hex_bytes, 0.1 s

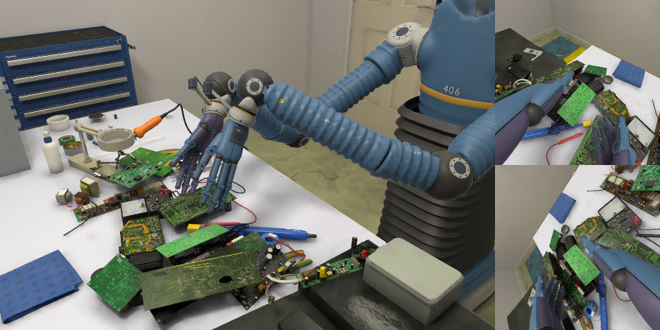R -105 445 832, 26 24 -94, -62 78 3, 31, tips 63 120 84, 27 161 111, 4 172 117, -18 163 112. L -126 469 847, -61 74 30, -4 -40 92, 32, tips 62 -120 84, 27 -161 111, 4 -172 117, -18 -163 112. Camera 666, -2 48 88, 100 3 0

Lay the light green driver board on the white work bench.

7CC882888800801800BA68008008008008008008008008008008008007D77C288D800800800B9D800800800800800800800800800800800800
